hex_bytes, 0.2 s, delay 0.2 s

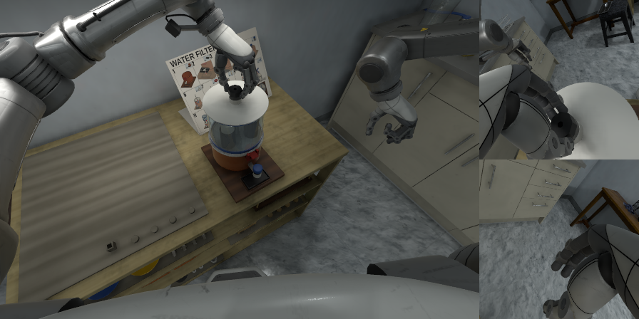R 418 463 406, 0 100 0, 91 0 -42, 42, tips 14 22 134, 26 79 135, 7 80 135, -11 44 71. L -11 351 467, -1 100 -1, -93 0 36, 32, tips 14 -26 134, 25 -74 135, 7 -73 135, -11 -46 60. Base. Head -6 56. Camera 668, 0 83 56, 100 0 0

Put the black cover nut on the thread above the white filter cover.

8008008008008008009838008008008008008008008008008008008008038077F981280639EA717F68288028007DB8018027D7802800800800800800800800800
